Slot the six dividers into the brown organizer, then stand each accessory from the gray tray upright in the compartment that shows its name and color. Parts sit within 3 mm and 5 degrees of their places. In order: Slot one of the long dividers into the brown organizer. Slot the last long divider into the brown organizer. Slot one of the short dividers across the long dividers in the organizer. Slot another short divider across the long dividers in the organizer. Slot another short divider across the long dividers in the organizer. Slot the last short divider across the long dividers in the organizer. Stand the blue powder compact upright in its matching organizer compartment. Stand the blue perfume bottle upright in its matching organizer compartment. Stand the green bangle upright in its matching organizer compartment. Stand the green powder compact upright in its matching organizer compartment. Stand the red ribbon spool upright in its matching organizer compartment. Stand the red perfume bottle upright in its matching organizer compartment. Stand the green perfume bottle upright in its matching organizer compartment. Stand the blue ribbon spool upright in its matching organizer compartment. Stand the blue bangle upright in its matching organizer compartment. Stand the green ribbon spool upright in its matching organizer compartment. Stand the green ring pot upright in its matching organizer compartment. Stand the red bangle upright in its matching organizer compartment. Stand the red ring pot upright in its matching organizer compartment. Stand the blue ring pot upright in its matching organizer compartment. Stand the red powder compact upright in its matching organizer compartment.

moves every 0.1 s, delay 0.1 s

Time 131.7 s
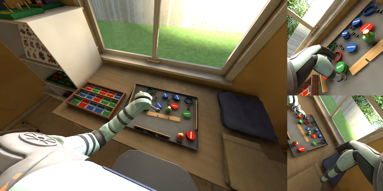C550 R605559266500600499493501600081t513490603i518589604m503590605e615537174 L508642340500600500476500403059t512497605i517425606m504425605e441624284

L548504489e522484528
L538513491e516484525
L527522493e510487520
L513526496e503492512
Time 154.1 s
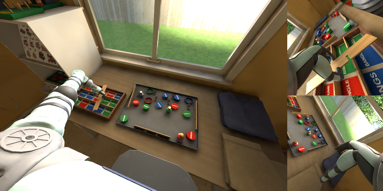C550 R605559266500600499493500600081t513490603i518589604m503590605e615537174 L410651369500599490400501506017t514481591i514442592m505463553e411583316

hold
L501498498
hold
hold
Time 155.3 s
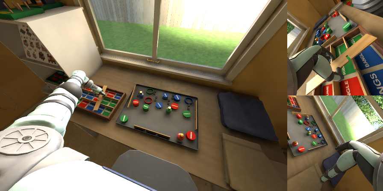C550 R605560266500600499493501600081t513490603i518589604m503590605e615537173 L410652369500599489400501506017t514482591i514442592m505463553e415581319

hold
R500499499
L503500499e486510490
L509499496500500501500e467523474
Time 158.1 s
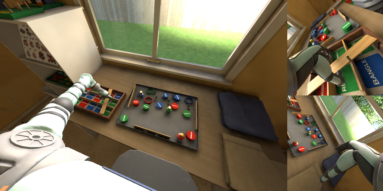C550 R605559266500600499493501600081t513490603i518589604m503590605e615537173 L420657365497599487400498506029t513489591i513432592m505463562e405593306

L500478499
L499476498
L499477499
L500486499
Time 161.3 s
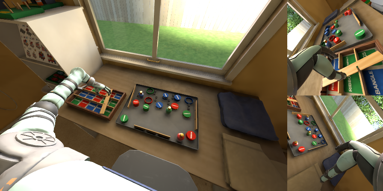C550 R605559266500600499493501600081t513490603i518589604m503590605e615537174 L421641366506599488402504480049t513491604i517430605m504428605e392589297

L500497500502484497500t500496500i500504500m500505500
L500497500502485497500t500498500i500502500m499500500
L500497500502485497500t500494500i500504500m500502500
L501498500502485497500t500501500i500501500m500500501
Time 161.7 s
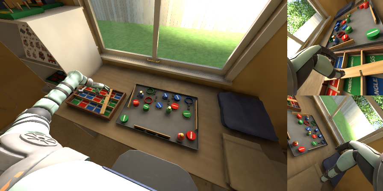C550 R605559266500600499493501600081t513490603i518589604m503590605e615537174 L421640366512599493410508458041t513487604i517434605m503433605e387591290

L501498499503485497500t500496500i500503500m500502500
L500498499503485497500t500501500i501500500m500502500
L500498499503485498500
L501498500503484498500i500499500
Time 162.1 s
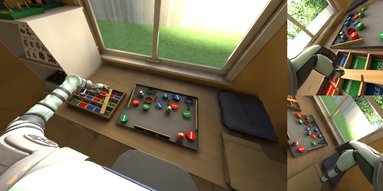C550 R605559266500600499493501600081t513490603i518589604m503590605e615537174 L422640367517599499421513441037t513484605i518436605m503434605e384592284

L501498500503484498500
L501498499503485498500
L501498499503485498500
L501499499503485499500
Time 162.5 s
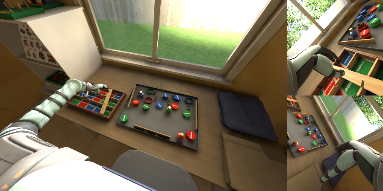C550 R605559266500600499493501600081t513490603i518589604m503590605e615537174 L422639367519598509440518422038t513486605i518435605m503435605e381593276

L502499499503485499500
L502498499503485499500
L502498499503485499500
L502499499504485499500
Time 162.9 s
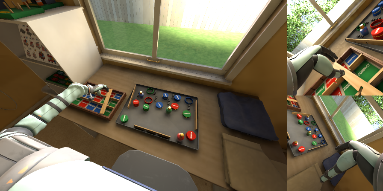C550 R605559266500600499493501600081t513490603i518589604m503590605e615537174 L423639368517597517459523412038t513486605i518435605m503435605e380595272

L502499499504485499500
L502498499504484500500
L501499499503484500500
L501499499503484500500
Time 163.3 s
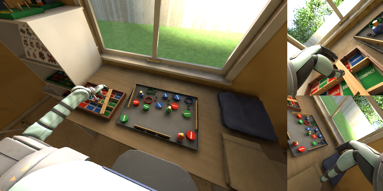C550 R605559266500600499493501600081t513490603i518589604m503590605e615537174 L424639368513596526481528406038t513486605i518435605m503435605e387606266

L502499499504484501500
L502499499504485501500
L502499499503485501500
L502499499503484501500
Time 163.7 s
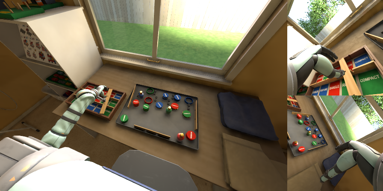C550 R605559266500600499493501600081t513490603i518589604m503590605e615537174 L424639368506594533503533406038t513486605i518435605m503435605e399617262

L503499498504484501500
L503499498504485502500
L502499499503485502500
L502499499503485502500
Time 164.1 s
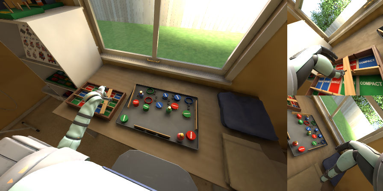C550 R605559266500600499493501600081t513490603i518589604m503590605e615537174 L425639367496592538525538411038t513486605i518435605m503435605e413625261

L502499499503484502500
L502499499503484502500e530508503
L502500499502485502500e521504505
L502500499502485502500e516502507
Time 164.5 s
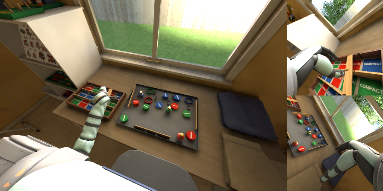C550 R605559266500600499493501600081t513490603i518589604m503590605e615537174 L425639367486591540542542419038t513486605i518435605m503435605e424628261

L502499499502484503500e514501509
L502499499502484503500e513500510
L502499499502485503500e513500511
L502500499502485503500e513500512
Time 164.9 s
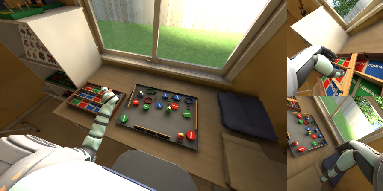C550 R605560266500600499493500600081t513490603i518589604m503590605e615537174 L426640367472588537559547434038t513486605i518435605m503435605e431629266

L501500499502485503500e513499513
L501500499502485503500e513497514
L502500499501484503500e514496516
L502500499501484503500e515496517
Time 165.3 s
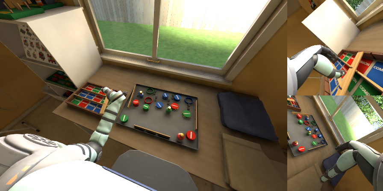C550 R605560266500600500493500600081t513490603i518589604m503590605e615537174 L427640367460586532571551451038t513486605i518435605m503435605e437628272

L501500499501485503500
L501500499501485503500
L502500499501485503500
L502501499500484503500
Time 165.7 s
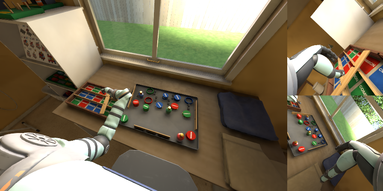C550 R605560266500600499493501600081t513490603i518589604m503590605e615537174 L427641366449583522577555470038t513486605i518435605m503435605e446626278

L501502499500484503500
L501503499500485503500
L501505499500486503500
L501512499500489503500
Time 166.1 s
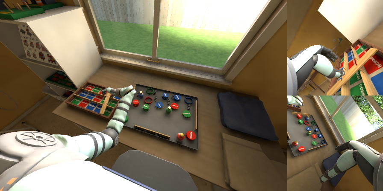C550 R605560266500600499493500600081t513490603i518589604m503590605e615537174 L428642365442581511580559486038t513486605i518435605m503435605e454623284

L500516499500493502500
L499511499500497500500
L499503499500499499500
hold
